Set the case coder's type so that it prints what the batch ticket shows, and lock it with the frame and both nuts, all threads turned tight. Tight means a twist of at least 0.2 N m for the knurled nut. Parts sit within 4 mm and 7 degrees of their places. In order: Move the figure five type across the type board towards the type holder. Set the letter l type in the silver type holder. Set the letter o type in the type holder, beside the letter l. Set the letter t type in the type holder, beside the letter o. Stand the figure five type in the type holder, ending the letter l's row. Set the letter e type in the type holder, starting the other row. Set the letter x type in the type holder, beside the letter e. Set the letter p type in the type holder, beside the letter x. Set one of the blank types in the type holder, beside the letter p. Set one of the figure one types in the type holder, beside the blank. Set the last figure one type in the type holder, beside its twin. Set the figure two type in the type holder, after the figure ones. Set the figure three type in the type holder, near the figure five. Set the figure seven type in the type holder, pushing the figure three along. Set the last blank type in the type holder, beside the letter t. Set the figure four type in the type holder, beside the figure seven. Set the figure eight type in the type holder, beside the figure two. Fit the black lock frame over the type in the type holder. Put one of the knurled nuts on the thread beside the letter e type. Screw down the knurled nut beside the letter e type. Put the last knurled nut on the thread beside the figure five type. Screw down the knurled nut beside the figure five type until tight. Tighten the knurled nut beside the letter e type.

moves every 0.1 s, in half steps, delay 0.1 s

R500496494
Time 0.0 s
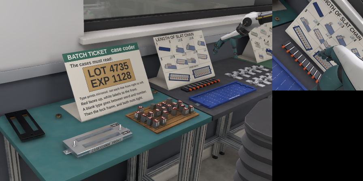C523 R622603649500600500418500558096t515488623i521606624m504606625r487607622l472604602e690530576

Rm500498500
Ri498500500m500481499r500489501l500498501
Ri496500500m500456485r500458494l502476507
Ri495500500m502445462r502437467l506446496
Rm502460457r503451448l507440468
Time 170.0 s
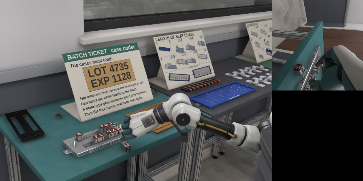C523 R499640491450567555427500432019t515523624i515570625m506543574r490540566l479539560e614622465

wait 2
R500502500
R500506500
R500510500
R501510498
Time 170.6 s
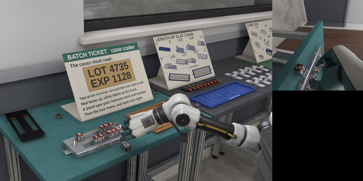C523 R499641492450567555427500432019t515523624i515570625m506543574r490540566l479539560e614622465

R501510498
R501510498499500502500
R500510500
R501510498
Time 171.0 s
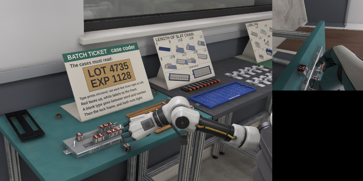C523 R499644492449567554427500432019t515523624i515570625m506543574r490540566l479539560e615622465

R501510498
R499510497
R499510497
R501510498
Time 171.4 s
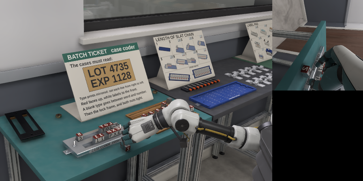C523 R499646492449567554427499432019t515523624i515570625m506543574r490540566l479539560e615622464

R501510498
R501510498
R499510497
R501510498
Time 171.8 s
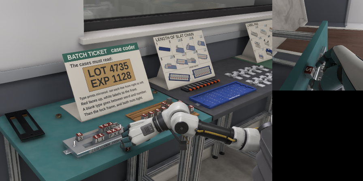C523 R499649492449567554427499432019t515523624i515570625m506543574r490540566l479539560e615622464

R501510498
R501508498
R501508498
hold
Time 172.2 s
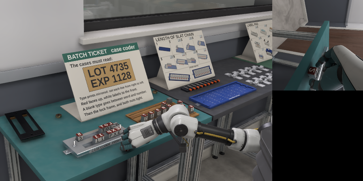C523 R499651492449567554427499432019t515523624i515570625m506543574r490540566l479539560e616622463

R501502498
hold
hold
hold
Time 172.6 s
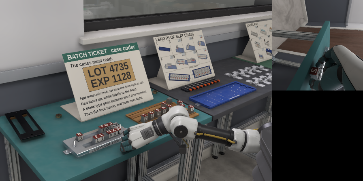C523 R499652492449567554427499432019t515523624i515570625m506543574r490540566l479539560e616622463

Rt500506500i500495500
hold
Rt500506500i500495500
Rt500505500i500495500
Rt500504500i500495500
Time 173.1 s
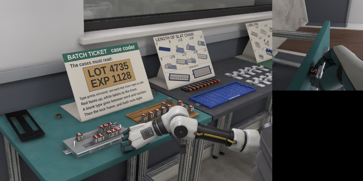C523 R499652492449567554427499432009t515530624i515565626m506543574r490540566l479539560e616622463

Rt500504500i500495500
Rt500503499i500496499
Rt501511496i502489496m500500498r500500498l500501498
Rt502518493i503482493m500500497r500500497l501500497
Rt502520493i503481493m500500497r500500497l501500497
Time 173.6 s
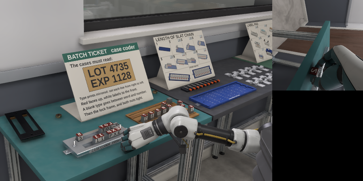C523 R499652492449567554427499432006t515532624i516562625m506543573r490540565l479539559e616622463

R499484497m500500497r500500497l501500497
R500462496m500500497r500500497
R501444498497504497500m500500497r500500497l500500498
R501442503492512492500m500500497r500500497l500500498
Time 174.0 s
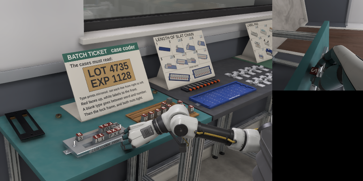C523 R499648492449567554426499432006t515532624i515561625m506544569r490540561l479539555e615622464

R501454509488520488500
R500472511484528487500m500500497r500501498l500501498
R502486512480532485500
R502494512478532486500m500500497r500501498l500501498
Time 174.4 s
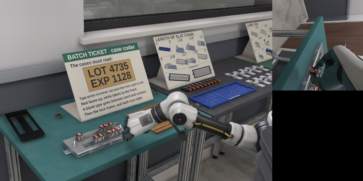C523 R499641494463575554417500444006t515532624i515561625m506544566r490540558l479540553e609621464

R504494512478532486500
R505494513477532488500
R504494512478532491500m500501499r499502499l500501499
R505496513478532491500
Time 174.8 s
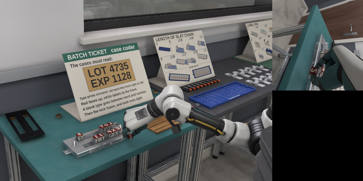C523 R501641496481586547407500463006t515532624i515561625m506544564r490541557l478540551e604620466

R503494514477532493500
R505494515474532494500
R505496515474534496500
R507496514476532496500
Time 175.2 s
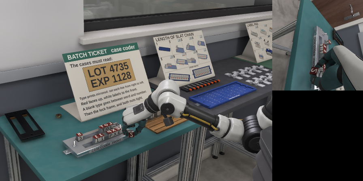C523 R502641499494594535401500484006t515532624i515561625m506545563r490543556l478541551e601618470

R505496513475532498500
R507494514474532500500
R506494516476532501500
R509496515475532503500
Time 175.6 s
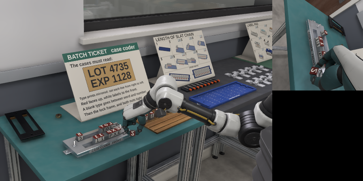C523 R503641501501598518400500506006t515532624i515561625m506545563r490543556l478541551e600616475

R507496514474532504500
R509498515474532504500
R509496515475532507500
R509496515477532508500
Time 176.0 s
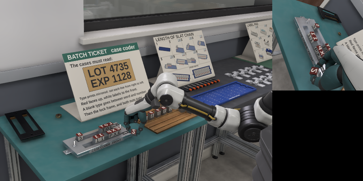C523 R505641504501600501404501528006t515532624i515561625m506545563r490543556l478541551e603615480

R509496515476532510500
R509498515476532512500
R511498515478532512500
R512498514479532513500
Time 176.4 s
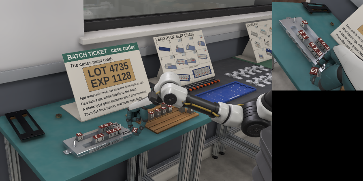C523 R506641507492599485412500548006t515532624i515561625m506545563r490543556l478541551e608613486

R512496514479532515500
R512498514479532515500
R512498512480534518500
R511498511482534518500
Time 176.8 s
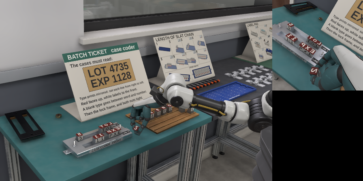C523 R507641510479594475425501566006t515532624i515561625m506545563r490543556l478541551e615612490

R511500511483532519500
R511500511483532519500
R512500512485532520500
R511498509486532522500
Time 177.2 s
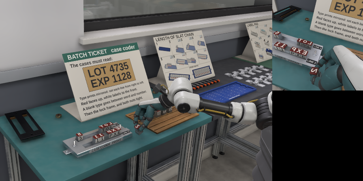C523 R509641512461587471441501581006t515532624i515561625m506545563r490543556l478541551e622612491

R511500509488532523500
R511500509488532523500
R511502509490532524500
R510502508490532524500
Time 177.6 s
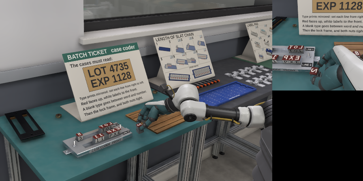C523 R511641515442577474460500592006t515532624i515561625m506545563r490543556l478541551e628613488

R508506506493530521500
R508508506494526519500
R506516502496518516500
R504526502498510510500
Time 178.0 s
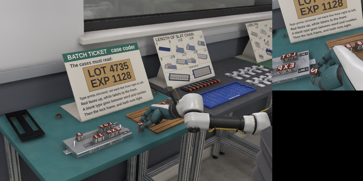C523 R512643516428567483478500598006t515532624i515561625m506545563r490543556l478541551e631615483

R500526500500506504500
R500516500
hold
hold
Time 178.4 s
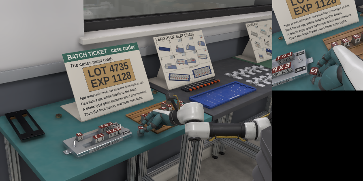C523 R512647517425564486482500598006t515532624i515561625m506545563r490543556l478541551e631617481

hold
R501500498
R501504498
R500508500
R500508500
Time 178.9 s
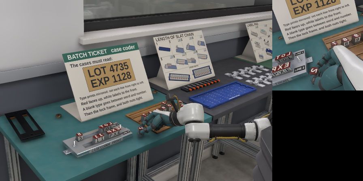C523 R512648517425565486482500598006t515532624i515561625m506545563r490543556l478541551e631617480

R499506497
R499504497
hold
hold
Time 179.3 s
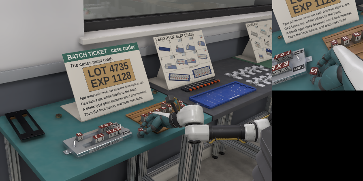C523 R512649517425564486482500598006t515532624i515561625m506545563r490543556l478541551e630617480

Rt501516495i503485495
Rt500506498i501494498
Rt500499500i500501500
Rt500497500i499503500
Rt500495500i499505500
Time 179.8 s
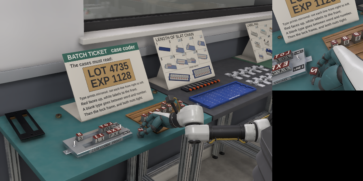C523 R512649517425565486482500598009t515530624i516563625m506545563r490543556l478541551e630617480

hold
Rm500500502r500499502l500499501
Rr500499504l500499503
R499494497t500499500i500501500m500499507l501497504
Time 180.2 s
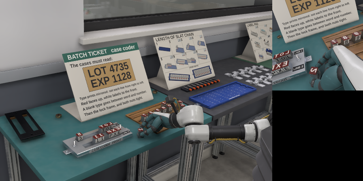C523 R512650517425565486482500598015t515526624i515568625m506545565r490542558l478540552e630617480

R501474498m500499504r500499506l501499505
R500452500501498498500
R499438502501488492500m500499504r500499505l500500502
R496440500504474486500r500500502l500500502
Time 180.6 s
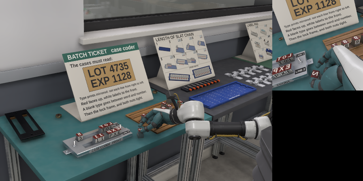C523 R512643517426566484479500598015t515526624i515569625m506543569r490540564l478539557e631615484

R496456500506462481500r500500502
R494476500507456477500m500501502l501500502
R494488500511452474500
R493490501514450476500
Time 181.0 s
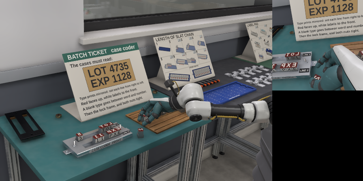C523 R512637517443576469453501588015t515526624i515569625m506543573r490540566l479539559e631606497

R494492500516450478500m500501501
R494492500517452479500
R494492498519452480500
R493492497520452482500
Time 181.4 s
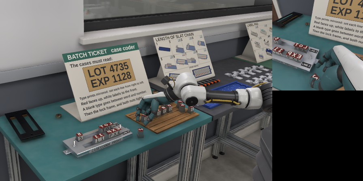C523 R511637517466587464427500568016t515526624i515569625m507544574r490540566l479539559e626600505

R493492497521452485500
R493494495521452485500
R495492496525452487500
R496492494524452488500
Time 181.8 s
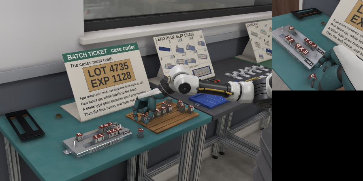C523 R511636517487594469409501541016t515526624i515569625m507544574r490540566l479539559e619598507

R496494494525452491500
R496494494526450494500
R498496495527452498500
R498496495527454498500
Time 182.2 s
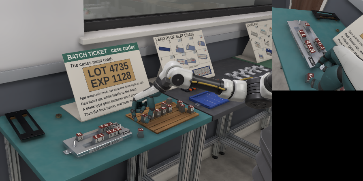C523 R511636517499599484401500510016t515526624i515569625m507544574r490540566l479539559e613599506

R499500493524458499500
R499506493520464500500
R502520496514474502500
R502530496508482501500
